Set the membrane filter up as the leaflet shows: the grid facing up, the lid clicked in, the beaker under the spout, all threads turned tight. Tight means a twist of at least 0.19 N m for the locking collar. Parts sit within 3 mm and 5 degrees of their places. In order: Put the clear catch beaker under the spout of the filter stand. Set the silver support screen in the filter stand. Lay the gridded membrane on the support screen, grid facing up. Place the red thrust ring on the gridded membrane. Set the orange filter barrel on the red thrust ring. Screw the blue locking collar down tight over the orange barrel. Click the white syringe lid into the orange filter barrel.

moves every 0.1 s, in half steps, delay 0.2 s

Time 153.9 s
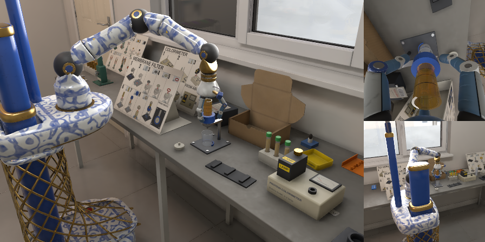C525 R528631553500600500401500512067t500459647i536521646m464521646e461545594

R500432500t500508498i491495498m509495498
R498444499500494498500t500497501i503502502m496502502
R494458500500482492500i503502501
R488464501498470484500t500496501
R480470501496454476500
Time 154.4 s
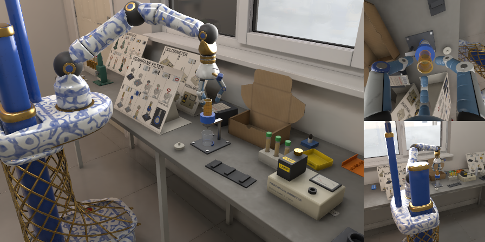C525 R527615553503600500400503506058t500462646i531518646m468518646e457537593

R475474500490438469500
R467480500483424465500
R463486499476418463500
R454494499467412467500
R450504498459412475500
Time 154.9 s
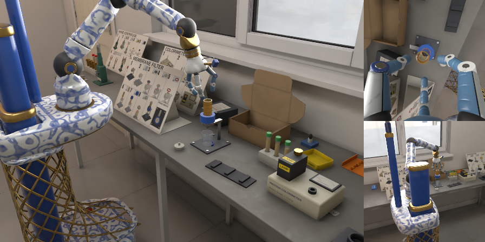C525 R521609553531595499418526449062t500461646i533519646m466519647e437518592

R446518497453412487500
R441528496450412498500
R439536495449412509500
R441544494449414517500
R449552494452412522500
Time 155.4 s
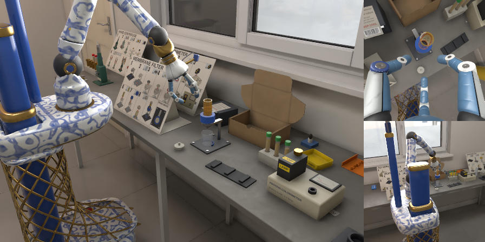C525 R507614552544589493485500401062t500461646i533520646m466519647e421507582

R461560493458410529500
R475566492467410533500
R488570493474410537500
R500574492485410539500
R506578492491410539500
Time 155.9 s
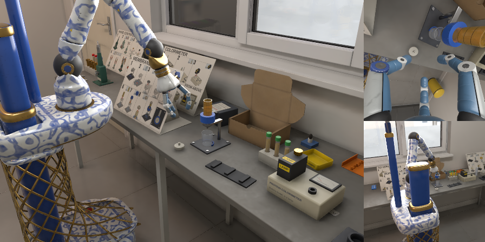C525 R497630550528596491565474428062t500461646i533520646m466519647e429511579

R508576492499416535500
R508570492503428528500
R507560494505448519500
R503550497503466512500
R502528500501482506500
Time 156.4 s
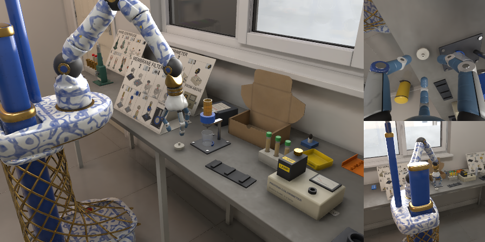C525 R498649549503600499599497488062t500461646i533520646m466519647e448525570

hold
hold
hold
hold
R500516498
R497532495
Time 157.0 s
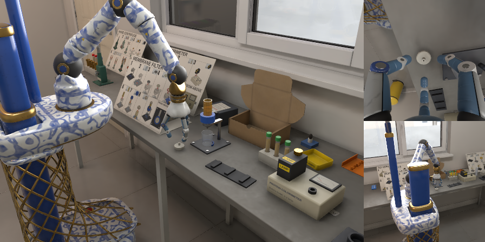C525 R498653549500600500600500496062t500461646i533520646m466519647e451527568

R499542496
R498542499
R500536498
R500530498
R500516500
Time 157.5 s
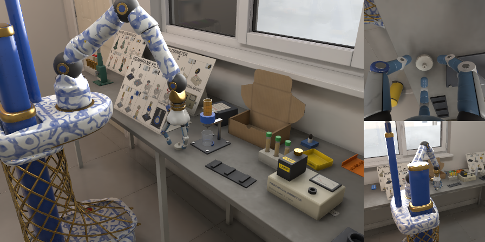C525 R498663548500600500600500496062t500461646i533520646m466519647e455533566

hold
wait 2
R500500500t500502500i498499500m503499500
Rt500508500i493496500m508496500
Rt500512500i490494500m511494500
Rt500512500i490494500m511494500
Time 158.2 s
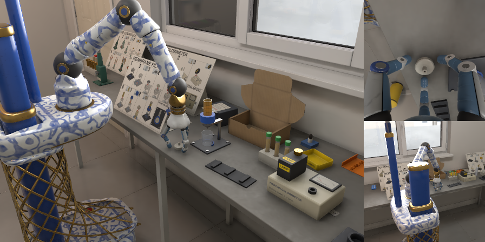C525 R498665548500600500600500496059t500462646i533519646m467519647e456534566

Rt500502500i497498500m504498499
Rt500509497i488493496m512493495
Rt500517493i479488489m521488489
Rt500521490i474485485m526485485
Rm525486486
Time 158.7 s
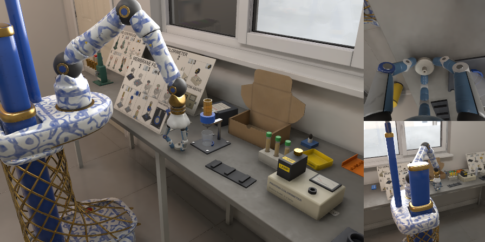C525 R498665548500600500600500496037t500473646i524514646m478513646e456534566

hold
Rt500519491
hold
hold
R500482500
R500460500500502500500
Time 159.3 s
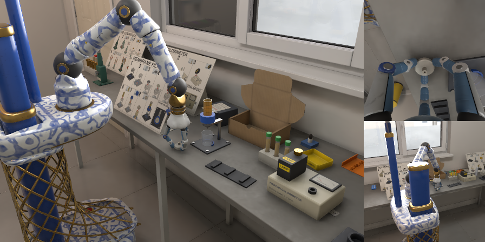C525 R498665548500600500600500496035t500475645i523514646m479513646e456534566

R500438500500506498500
R502422500500512492500
R505400495500526484500
R509382494502540475500
R515372492507552469500
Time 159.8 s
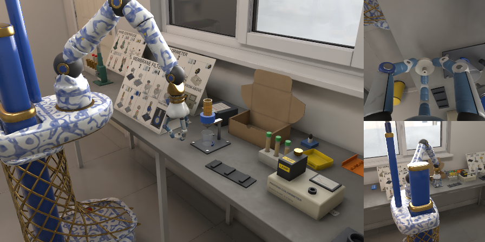C525 R499647548507600500599493486035t500475645i523514646m479513646e446523568

R520372489513556468500
R528380489515554478500
R534388489516548488500
R543410491515542502500
R548434492514538513500i475484486m524485487
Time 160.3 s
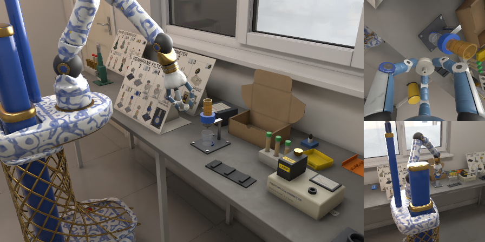C525 R505615545528596501578477442035t500475645i523514646m479513646e426509572

R554460493510540524500
R554478495505540530500
R549496496502534531500
R538512497500528525500
R526526498498520517500
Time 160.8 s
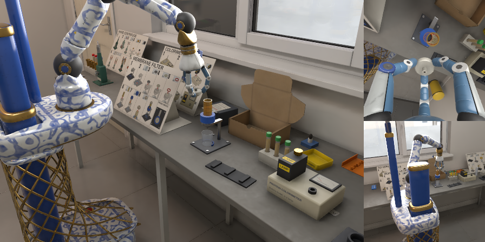C525 R518605544509600501555496417035t500475646i523513646m479512646e441518574

R516530498499512511500
R506522499
hold
hold
hold
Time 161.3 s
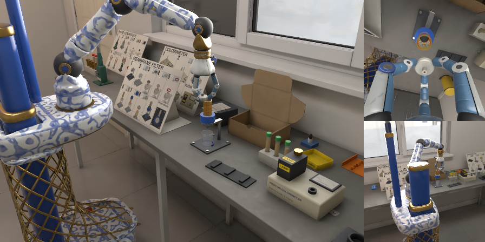C525 R521610543500600500547500411035t500475646i523513646m479512646e450526574

R510502516
R520502532
R527504543
R525506543
R518510531i476483485
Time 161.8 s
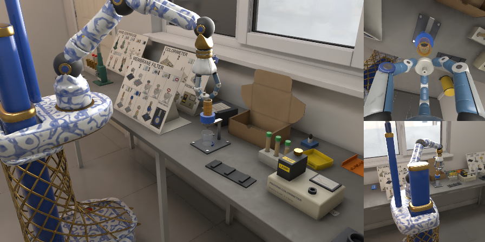C525 R525611549500600500547500412035t500475646i523513646m479512646e451528576

R510516516
R505516505
R500514502
hold
R500502500
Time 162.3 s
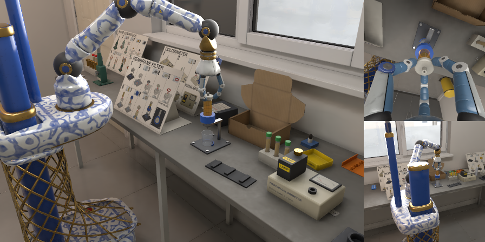C525 R527614553500600500547500412035t500474646i523512646m479512646e453530578

hold
hold
hold
R500504500t500520491i475485485m522486487
R500508500
R500510500
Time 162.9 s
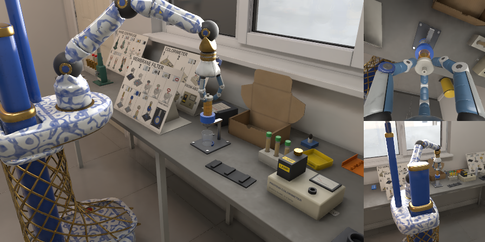C525 R528615553500600500547500412035t500474646i523512646m479512646e453530578

R500510500
R500514500
R500518500
R500520502
R500524502
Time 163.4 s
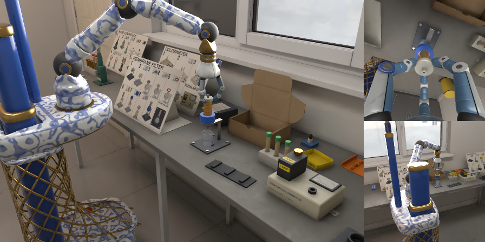C525 R527616553500600500547500412035t500474645i523513645m479512645e454530578

R500528500i475486487m525486486
R500530500
R502534501
R502536501
R502500500
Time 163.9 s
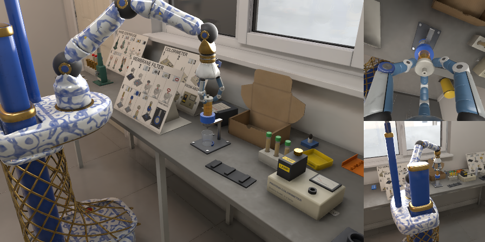C525 R527617553501600500547499412035t500474645i523513645m479512644e454531578

hold
R500484502500500498500i480486488m521489488
R500488502
hold
hold
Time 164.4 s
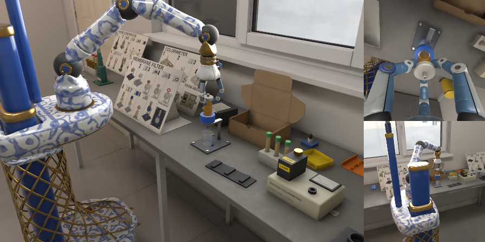C525 R528618553500600500547500412028t500477645i519512645m481509644e454531578

R498498500
hold
hold
hold
R500498500
hold
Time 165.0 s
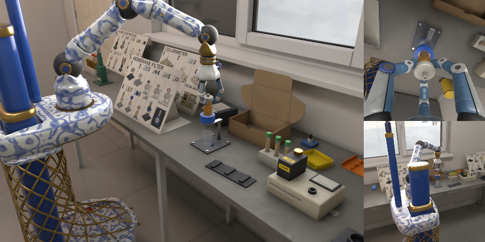C525 R527618553500600500547500412028t500477645i519512645m482509644e454531578

hold
hold
hold
R500500500i479486487
hold
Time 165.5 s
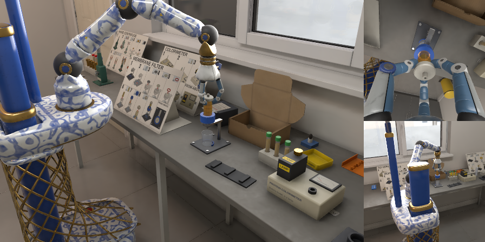C525 R527618553500600500547500412028t500477645i519512645m482509644e454531578

hold
hold
Rt500510496i487491493m513493493
Rt500502499i498498499m502499499
Rt500499500i501500500m499500500
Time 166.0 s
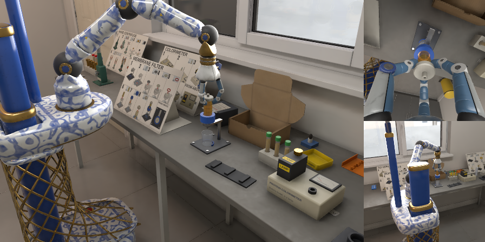C525 R527618553500600500547500412029t500477645i519513645m482509644e454531578

Rt500499500i501501500m499501500
Rt500498500i501501500m499501500
Rt500498500i502501500m498501500
Rt500492500i508504500m491506500
Rt500492501i508504501m491506501
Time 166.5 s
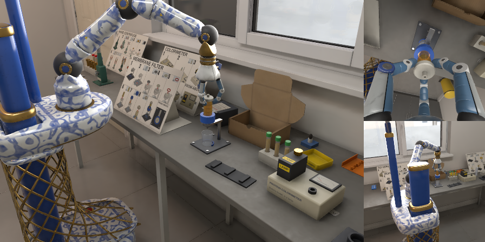C525 R527618553500600500547500412035t500473645i521514645m479511645e454531578

Rt500493501i507503501m492506501
Ri504501501m496503501
hold
Rm499501501
Ri501500500
hold
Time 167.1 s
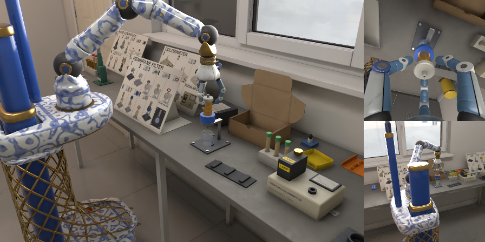C525 R527618553500600500547500412055t500465646i531518646m469518647e454531578

hold
R500478500
R500456502
R499448502
R498452500
R500462502
R500476502500500502500
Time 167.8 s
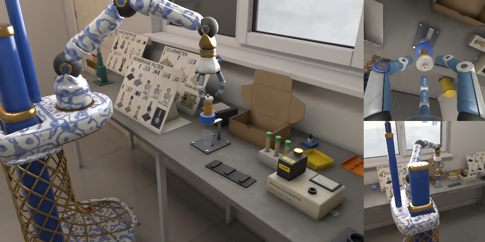C525 R527609553500600500547500412055t500465646i531518646m469518647e452528578

R500488502
hold
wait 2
Rt500505500i496498500m505497500
Rt500510500i491495500m510494500
Rt500511500i490494500m511494500
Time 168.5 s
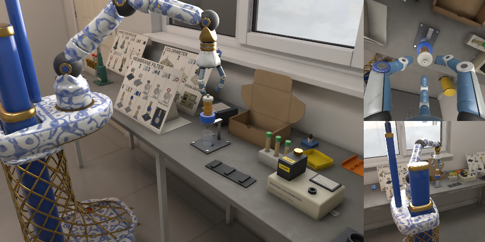C525 R528606553500600500547500412055t500465646i531518646m469518647e452528577

Rt500511500i490494500m510495500
Rt500503499i496498498m505497498
Rt500509497i488493495m513492494
Rt500502500i498499500m501499500
Rt500505499i493496498m507496498
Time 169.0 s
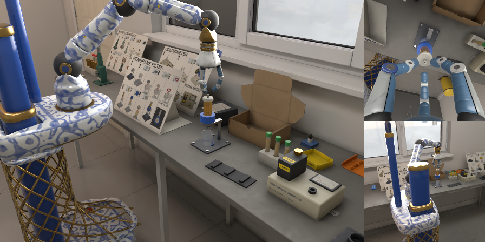C525 R527606553500600500547500412027t500478646i519511645m482510646e452528577

Rt500497502i504502503m496503503
Rt500502499i497498499m503498499
Rt500498501i503502502m495503502
Rt500499501
hold
hold
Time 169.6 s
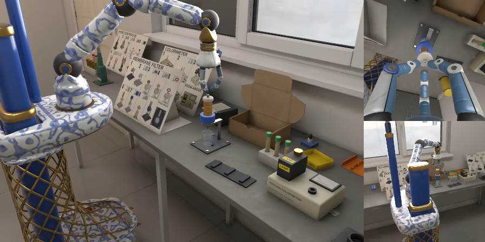C525 R527606553500600500547500412019t500482645i515509645m485508645e452528577

R500502500
R500506500
R500510500
R498512500
R498512500
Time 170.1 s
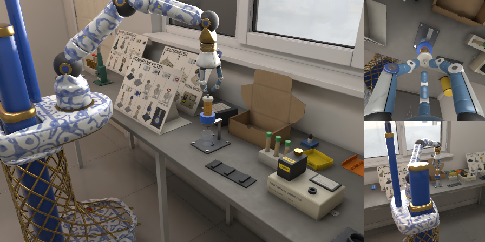C525 R528607553500600500547500412023t500480646i517510646m483510646e452528577

R500512500
R502512500
R500512498
R500510498
R500510500
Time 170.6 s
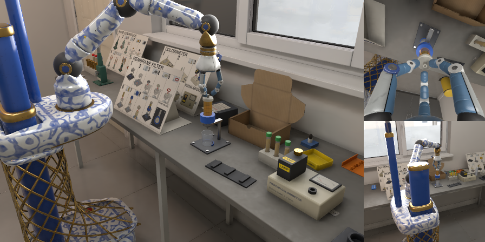C525 R527610553499600500547500412023t500480646i517510646m483510646e452529578

R500512500
R500512500
R498514500
R499518502i501501501
R500520502m502499500
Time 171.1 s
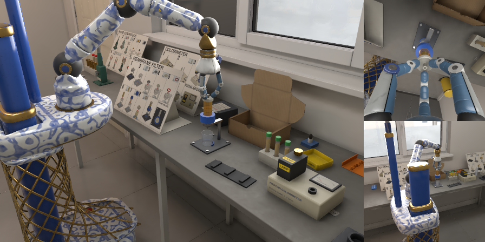C525 R527612553500600500547500412024t500480646i517509646m482510647e453529578

R500524502i501501502
R500530500500502502500i502501502
R500534500t500504499i498499500m506497498
R500538500t500506498i494497499m509495496
R500542502i495498499m508496496
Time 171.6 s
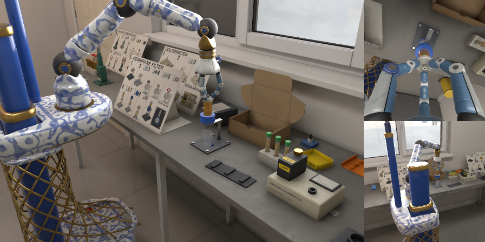C525 R527613553502600500546499411024t500481646i517509644m481511647e453529578

R504502499500500500500t500506498i494497499m509495496
Rt500506498i495497499m510493496
hold
Rt500504499i500500501m507495497
hold
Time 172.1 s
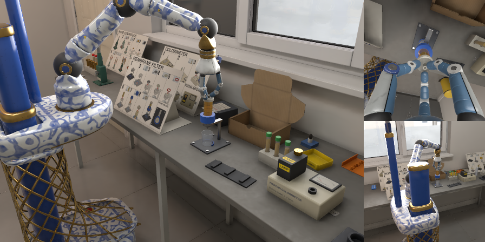C525 R528612553502600500546499411019t500482645i512507643m482511646e452529577

hold
R502488501t500503499i501500500m506496497
R502470501t500493501i509505502m497501500
R502454500500500498500t500471503i526515504m477513503
R498450499499500494500t500465502i536521502m464520502
R496458499499500488500t500467499i530517500m470517500
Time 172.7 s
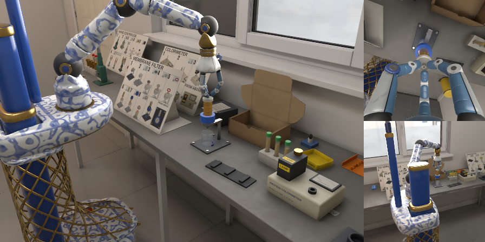C525 R528608553502600500546499411025t500479646i517510645m483510645e451527577

R496468501498500482500
R494476501496500474500t500491499
R490480502495500470500
R484478504495500472500
R480470503495502479500
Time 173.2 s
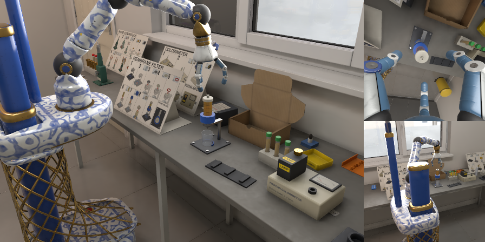C525 R528599553518598498545490411102t500440646i551529647m449529647e439517579

R470458503495502481500
R460446506495500481500
R461448508498498482500
R470458505499500488500
R484478502499500494500
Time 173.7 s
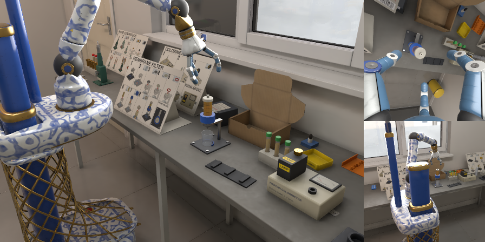C525 R521588554538592494542477412103t500440646i551530647m449529647e420507579

hold
R500500500
hold
hold
hold
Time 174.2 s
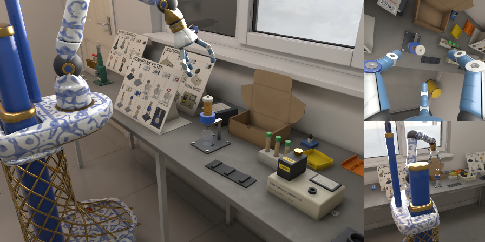C525 R518584555542591493541475412103t500440646i551530647m449529647e416505578

hold
hold
hold
hold
hold
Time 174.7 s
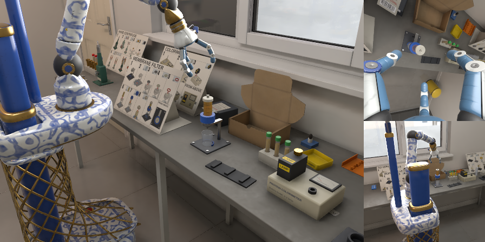C525 R518584555541591493541475412103t500440646i551530647m449529647e416505578

hold
hold
hold
hold
hold
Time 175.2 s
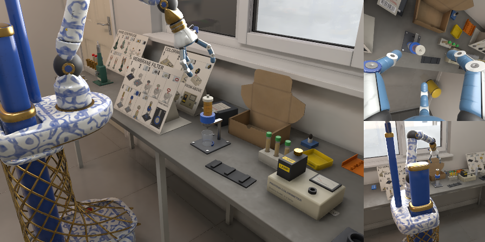C525 R518584555541591493541475412103t500440646i551530647m449529647e416505579

done
